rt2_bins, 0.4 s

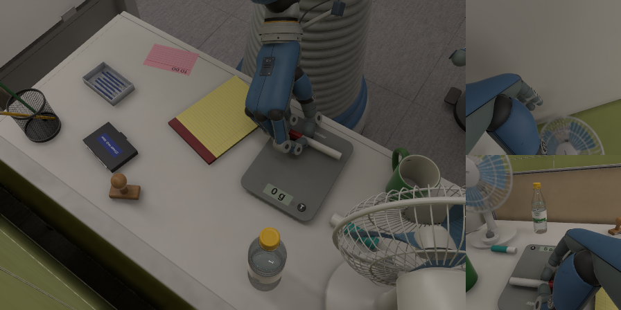R 601 -197 28, 41 38 -83, 68 -73 0, 0, tips 30 56 176, 34 89 178, 11 72 101, -18 68 90. L 725 68 288, 64 -77 4, -76 -61 23, 154, tips 26 17 196, 37 -167 199, 7 -168 200, -22 -169 194. Camera 1070 -413 826, -50 6 -86, 17 99 -3

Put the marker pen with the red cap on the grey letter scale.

0 128 128 125 128 128 128 255 128 128 128 128 128 128 128 128 128 128 128 128 128 128 128 128 128 128 0 128 128 128 128 128 128 128 128 128 128 128 128
